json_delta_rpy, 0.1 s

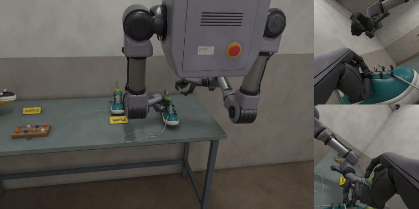R 399 -29 1012, 17 61 -77, 24 73 64, 6, tips 15 32 108, 22 61 109, 5 43 74, -11 40 66, -27 38 59. L 443 22 892, 14 -73 -67, -19 65 -74, 0, tips 16 -36 108, 21 -52 110, 5 -43 74, -11 -40 66, -27 -37 59. Base. Camera -737 297 1496, 89 -16 -43, -17 -99 3

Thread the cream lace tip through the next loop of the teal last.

{"left": {"thumb": {"thumb_x": 0.1, "thumb_y": 1.6, "thumb_z": -0.1}, "index": {"index_x": -0.1, "index_y": 2.6, "index_z": -0.2}}}
